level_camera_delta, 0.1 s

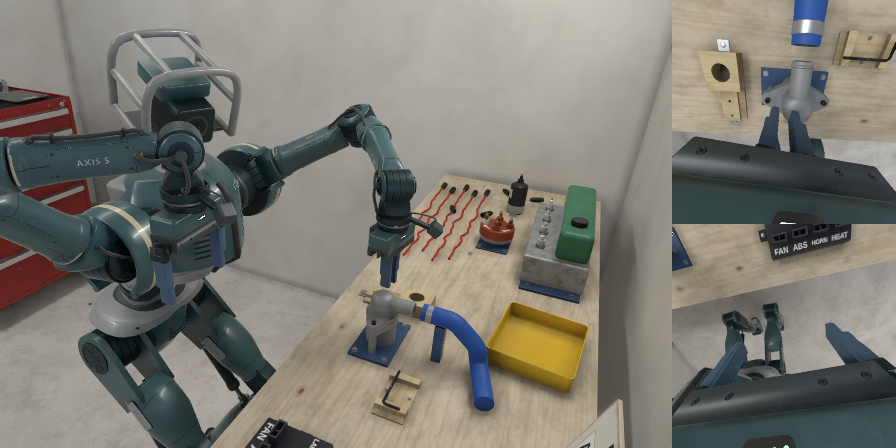R -208 420 669, 0 100 0, -41 0 -91, 110. L 126 554 892, 0 100 0, -58 0 -82, 15. Base. Camera 1480, 1 43 90, 100 -3 0

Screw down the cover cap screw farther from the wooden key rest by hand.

R500500500 L507502514500441500500 B500500500
